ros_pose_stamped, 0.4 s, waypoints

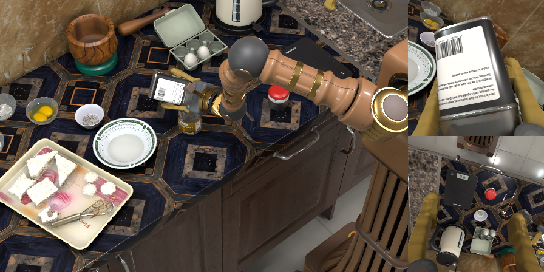R 363 42 428, 0 0 -100, 0 100 0, 100. L 586 443 159, 92 29 -25, 38 -64 67, 81. Camera -494 1120 1570, 50 -36 -79, -61 -79 -2
right_pose: {position: {x: 0.3626, y: 0.0422, z: 0.4285}, orientation: {x: 0.000, y: -1.000, z: 0.002, w: 0.000}}
right_gripper: {position: 0.1000}
left_pose: {position: {x: 0.5856, y: 0.4427, z: 0.1594}, orientation: {x: 0.680, y: 0.402, z: 0.597, w: 0.140}}
left_gripper: {position: 0.0813}

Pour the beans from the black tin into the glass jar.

right_pose: {position: {x: 0.3623, y: 0.0421, z: 0.4285}, orientation: {x: 0.000, y: -1.000, z: 0.001, w: 0.000}}
left_pose: {position: {x: 0.5840, y: 0.4410, z: 0.1615}, orientation: {x: 0.671, y: 0.387, z: 0.618, w: 0.133}}
left_gripper: {position: 0.0660}
